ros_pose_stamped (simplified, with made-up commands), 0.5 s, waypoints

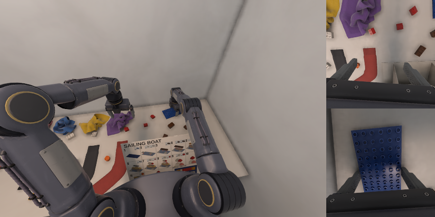R 679 -216 13, 1 0 -100, -97 -23 0, 95. L 491 150 271, 0 0 -100, -14 -99 0, 110. Base. Head -10 50. Camera 51 -13 818, 64 -11 -76, -17 -99 0
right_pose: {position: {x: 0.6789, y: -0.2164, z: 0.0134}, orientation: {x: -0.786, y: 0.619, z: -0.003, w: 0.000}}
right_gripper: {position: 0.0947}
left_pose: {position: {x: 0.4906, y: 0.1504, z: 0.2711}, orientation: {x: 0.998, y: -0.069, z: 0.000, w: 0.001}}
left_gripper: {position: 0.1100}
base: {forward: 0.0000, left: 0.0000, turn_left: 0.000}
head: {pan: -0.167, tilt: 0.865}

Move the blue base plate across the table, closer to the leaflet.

right_pose: {position: {x: 0.6660, y: -0.2009, z: 0.0537}, orientation: {x: -0.786, y: 0.618, z: -0.002, w: 0.001}}
right_gripper: {position: 0.0849}
left_pose: {position: {x: 0.4906, y: 0.1503, z: 0.2711}, orientation: {x: 0.998, y: -0.064, z: -0.001, w: 0.000}}
base: {forward: 0.0000, left: 0.0000, turn_left: 0.001}
